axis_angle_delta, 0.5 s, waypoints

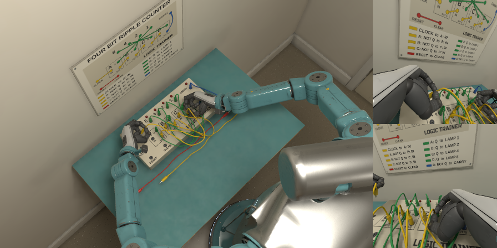R 575 -57 78, 18 72 -67, 98 -19 6, 0, tips 18 42 106, 18 59 107, 6 44 66. L 611 116 143, -1 -82 -57, -100 0 0, 0, tips 18 -38 106, 19 -53 107, 6 -45 63. Base. Camera 151 345 1387, 27 -26 -93, -69 -73 0

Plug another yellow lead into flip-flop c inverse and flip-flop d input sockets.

right position: 0.4 -0.6 0.1; rotation: -0.91 0.30 -0.27 22.7; gripper: 0.2; thumb: -0.1 -0.5 0.0; index: 0.0 -0.1 0.0; middle: 0.0 0.0 0.8
left position: 0.0 0.0 0.0; gripper: 0.1; thumb: 0.1 -0.4 -0.2; index: 0.1 0.5 -0.2; middle: 0.0 0.0 0.1
base: 0.0 0.0 0.0
